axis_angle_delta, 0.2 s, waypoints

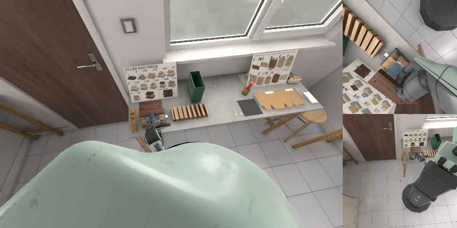R 373 398 894, 64 76 -9, -6 -7 -100, 8, tips 19 42 148, 30 70 150, 8 69 149, -13 51 68. Base. Head 34 60. Camera 86 38 1661, 42 28 -86, 56 -83 0

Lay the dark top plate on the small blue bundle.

position: 0.1 -0.1 -0.3; rotation: 0.90 -0.43 0.00 0.4; gripper: 0.0; thumb: 0.1 2.5 -1.0; index: -0.2 -1.2 -0.5; middle: -0.1 -1.1 -0.5; ring: 0.0 0.0 0.0
base: 0.0 0.0 0.0
